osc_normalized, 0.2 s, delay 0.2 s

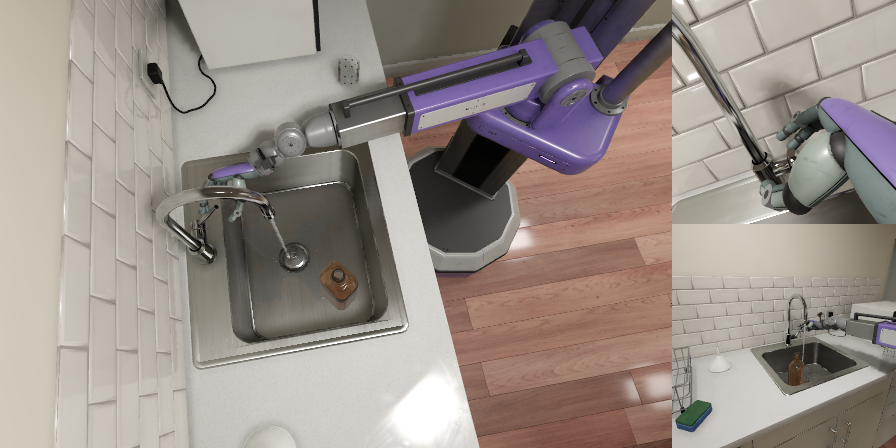R 692 -494 1040, 86 16 -49, 24 -97 10, 48, tips 15 15 122, 24 80 123, 5 76 123, -9 31 79, -18 32 70. Camera 835 -99 1911, -27 -17 -95, -50 86 -1

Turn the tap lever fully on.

[-0.192, 0.008, 0.089, 0.044, 0.037, -0.075, -0.06, 0.000, 0.000, 0.000, 0.000, 0.000, 0.000, 0.012, 0.061, 0.010, 0.000, 0.000, 0.000, 0.000, 0.000, 0.000]
